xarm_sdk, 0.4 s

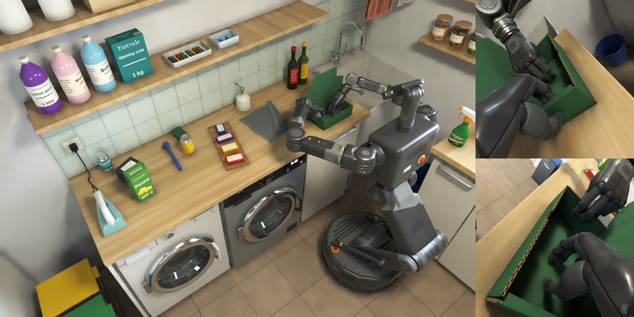R 534 -150 19, 8 0 -100, 0 100 0, 27, tips 15 27 124, 24 71 126, 6 67 125, -10 40 66, -22 39 60. L 526 7 49, 10 -12 -99, 0 99 -12, 3, tips 16 -39 120, 22 -57 123, 5 -58 122, -10 -43 56, -22 -41 51. Base. Camera -590 1220 1401, 61 -35 -72, -56 -82 -8
right.set_servo_cartesian([534.4, -149.8, 18.8, 179.9, 4.4, -179.9])
right.set_gripper_position(236)
right.move_thumb(15.2, 27.3, 124.0)
right.move_index(23.6, 70.9, 126.0)
right.move_middle(5.9, 67.1, 125.2)
right.move_ring(-9.9, 40.3, 65.9)
right.move_little(-21.7, 39.3, 59.6)
left.set_servo_cartesian([526.0, 6.8, 48.6, -173.2, 5.6, -179.2])
left.set_gripper_position(26)
left.move_thumb(15.5, -39.4, 120.0)
left.move_index(22.1, -57.1, 123.0)
left.move_middle(5.0, -57.5, 122.0)
left.move_ring(-9.8, -42.8, 56.3)
left.move_little(-21.5, -41.3, 51.2)
base.move(0.0, 0.0, 0.0)

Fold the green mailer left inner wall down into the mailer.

right.set_servo_cartesian([533.4, -150.2, 9.7, 180.8, 4.0, -179.7])
right.set_gripper_position(255)
right.move_thumb(15.3, 27.1, 124.1)
right.move_index(25.9, 73.9, 126.8)
right.move_middle(5.9, 67.3, 125.2)
right.move_ring(-9.9, 40.3, 66.0)
right.move_little(-21.5, 39.3, 59.8)
left.set_servo_cartesian([525.9, 6.2, 32.3, -174.6, 4.9, -179.4])
left.set_gripper_position(1)
left.move_thumb(17.6, -52.0, 116.0)
left.move_index(22.1, -52.7, 121.5)
left.move_middle(6.0, -53.6, 120.5)
left.move_ring(-10.7, -42.6, 56.4)
left.move_little(-21.2, -41.3, 51.2)
base.move(0.0, -0.1, 0.0)
